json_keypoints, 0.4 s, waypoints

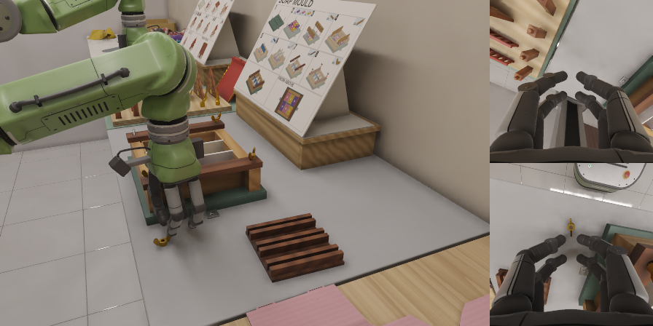R 440 -190 38, 0 0 -100, -20 98 0, 16, tips 18 -16 147, 18 16 146, -18 16 147, -18 -16 146. L 469 321 135, 0 0 -100, 48 -88 0, 12, tips 18 14 147, 18 -14 147, -18 -14 147, -18 14 147. Base. Camera 351 -714 407, 33 83 -45, 93 -37 -1
{"right": {"points": [440.4, -189.5, 158.0, 443.8, -207.4, 38.1, 436.5, -172.3, 38.0], "thumb": [18.1, -15.6, 146.7], "index": [18.4, 16.3, 146.1], "middle": [-18.4, 15.9, 146.6], "ring": [-18.4, -15.8, 146.4]}, "left": {"points": [469.7, 321.0, 255.1, 477.1, 307.3, 135.0, 461.6, 335.5, 135.2], "thumb": [18.3, 14.3, 147.0], "index": [18.4, -13.9, 146.6], "middle": [-18.4, -14.2, 146.6], "ring": [-18.4, 14.4, 146.8]}, "base": [0.0, 0.0, 0.000]}

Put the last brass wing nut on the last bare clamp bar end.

{"right": {"points": [439.6, -189.8, 137.1, 443.7, -207.1, 17.1, 436.1, -172.2, 17.1], "thumb": [18.1, -15.5, 146.7], "index": [18.4, 16.2, 146.1], "middle": [-18.4, 15.8, 146.6], "ring": [-18.4, -15.7, 146.5]}, "left": {"points": [469.7, 320.8, 255.1, 477.2, 306.8, 135.1, 461.4, 335.5, 135.2], "thumb": [18.3, 14.5, 147.0], "index": [18.4, -14.3, 146.7], "middle": [-18.4, -14.6, 146.7], "ring": [-18.4, 14.2, 147.0]}, "base": [-0.1, 0.0, 0.000]}
